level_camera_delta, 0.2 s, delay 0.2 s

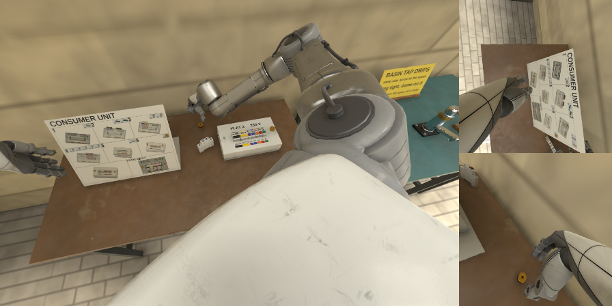R -155 665 625, 0 100 -1, -59 1 81, 59, tips 12 13 134, 26 88 136, 7 89 135, -11 44 71. L -448 405 283, 54 45 71, 53 -84 13, 40, tips 30 -104 101, 29 -155 104, 5 -166 111, -19 -156 105. Base. Head -43 58. Camera 759, 0 85 52, 100 0 0

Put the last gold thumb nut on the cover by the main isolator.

R501527508501496499501t500500500i500499500m500499500r500501499 L500500500500500500500t500500500i500500500m500501501r500500500 B500500500
